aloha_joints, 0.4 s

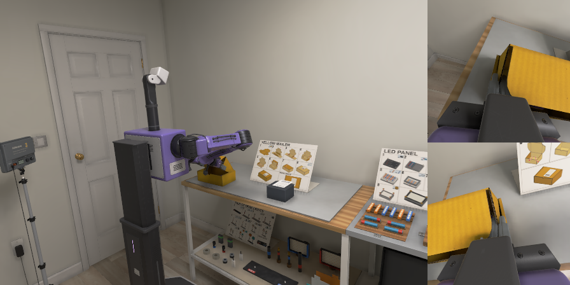R joints 94 37 61 125 -130 -96 144, 515 -103 129, 82 -5 -57, -9 -99 -4, 6. L joints 83 41 72 125 -136 -94 132, 520 98 128, 82 0 -57, 3 -100 4, 6. Torso joints 805. Base. Camera -849 -1163 655, 75 63 -20, 63 -78 -6
[1.443, 0.724, 1.263, 2.178, -2.378, -1.642, 2.298, 0.07, 1.647, 0.638, 1.067, 2.189, -2.276, -1.677, 2.509, 0.06, 0.805, 0.000, 0.000, 0.000]

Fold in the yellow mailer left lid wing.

[1.443, 0.720, 1.264, 2.175, -2.377, -1.641, 2.297, 0.19, 1.646, 0.637, 1.066, 2.181, -2.277, -1.665, 2.501, 0.02, 0.805, 0.000, 0.000, 0.000]
